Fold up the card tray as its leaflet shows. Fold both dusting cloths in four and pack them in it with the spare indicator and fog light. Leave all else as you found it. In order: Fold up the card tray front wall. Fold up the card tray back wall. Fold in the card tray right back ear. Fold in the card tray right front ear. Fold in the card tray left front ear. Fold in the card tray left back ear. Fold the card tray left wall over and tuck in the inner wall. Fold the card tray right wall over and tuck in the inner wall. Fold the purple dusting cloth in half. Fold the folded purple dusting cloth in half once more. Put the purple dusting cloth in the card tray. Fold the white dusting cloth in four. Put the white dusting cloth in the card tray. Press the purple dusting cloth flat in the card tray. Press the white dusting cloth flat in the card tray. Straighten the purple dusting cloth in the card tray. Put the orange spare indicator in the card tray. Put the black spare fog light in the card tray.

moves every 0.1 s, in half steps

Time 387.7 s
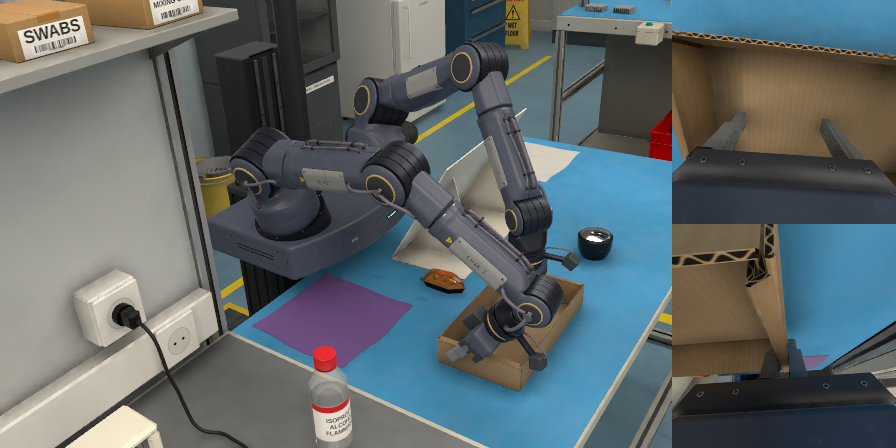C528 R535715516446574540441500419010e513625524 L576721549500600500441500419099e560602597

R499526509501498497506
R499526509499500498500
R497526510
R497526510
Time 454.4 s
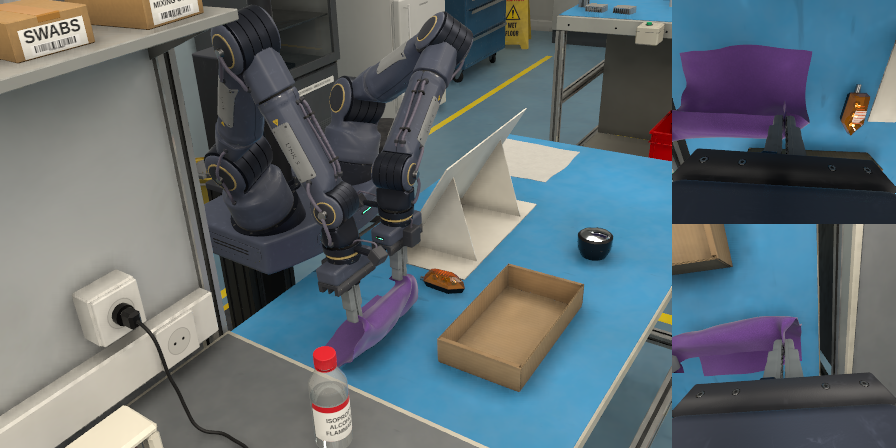C528 R491696521508599494438500421003e455568543 L514696555500600500562500578004e545592612

R511492490501500502500 L514490491
R506494494 L509494497
hold
L503498501
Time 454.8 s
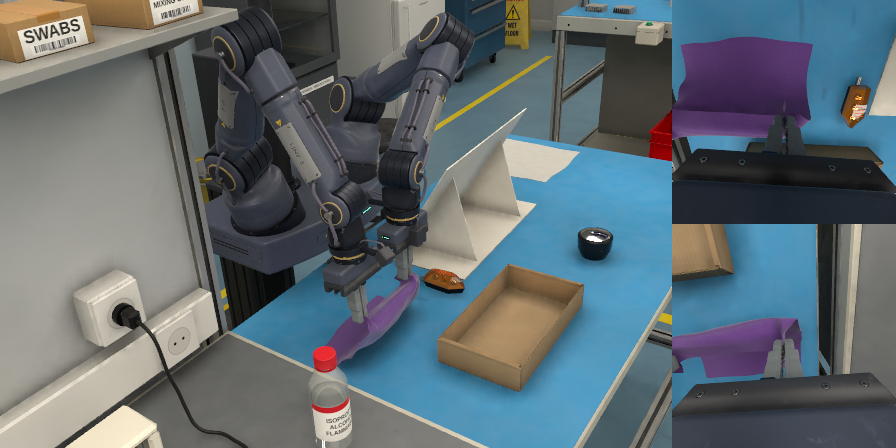C528 R494694519507600494438500421003e455568543 L517694553500600500562500578004e545592612

L501498502
hold
hold
R497500503 L498500505
R496502506 L496502506
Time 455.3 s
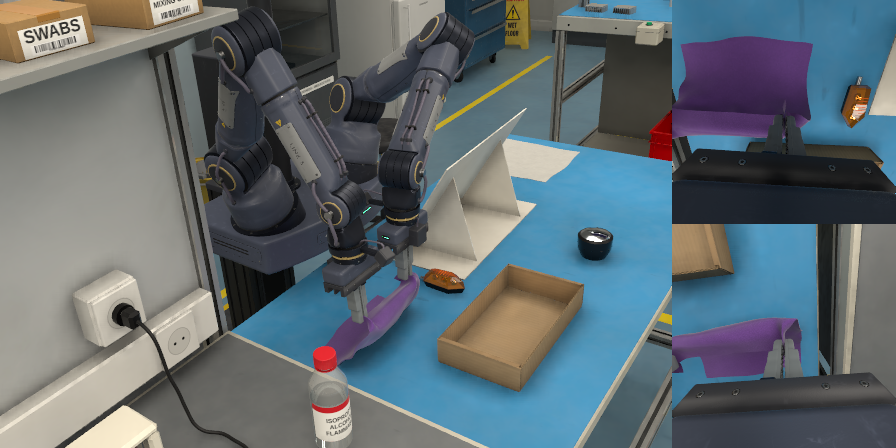C528 R493695519507600494438500421003e455568543 L517694553500600500562500578004e545592612

R492504509 L492504509500498500500
R489506512497500499500 L487506513
R484508516497498497500 L483510518500498500500
R481510517497496497500 L479512520500498500500
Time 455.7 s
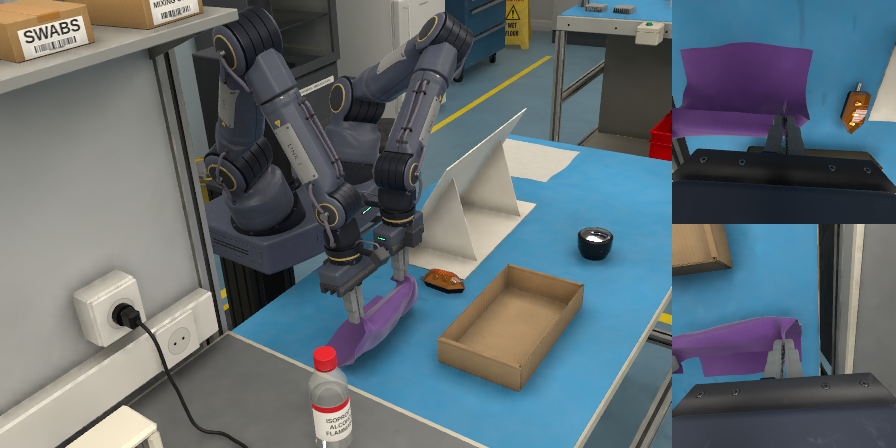C528 R492696521508599494438500421003e455568543 L515695555500600500562500579004e545592611

R479512518497496497500 L477512520500496500500
R481512519497498497500 L478514522
R481514519497498497500 L479516520500498500500
R481516517 L479516520500496500500
